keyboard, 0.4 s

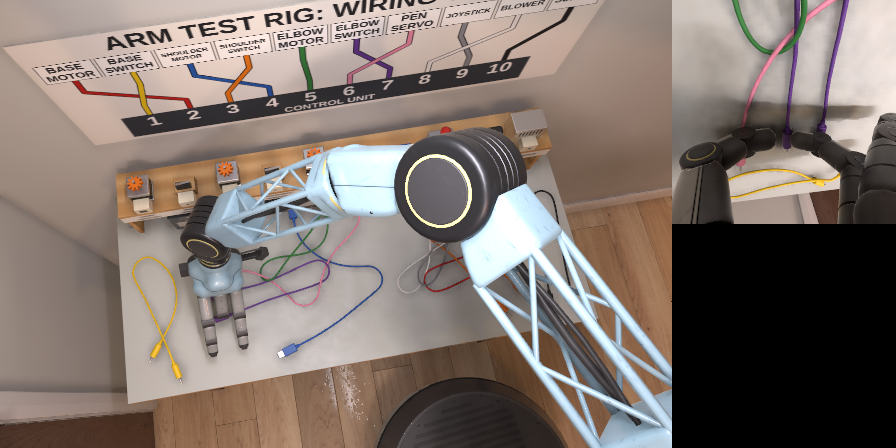R -243 1146 206, -14 97 -22, 27 -17 -95, 16, tips 0 -22 158, 30 122 160, 0 18 159, -30 123 158. Base. Camera 1157, 0 96 30, 100 0 0

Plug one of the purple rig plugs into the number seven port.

> d5 f6 x1 thumb 0 1 2 index 0 1 -1 middle 0 2 1 ring 0 2 -1
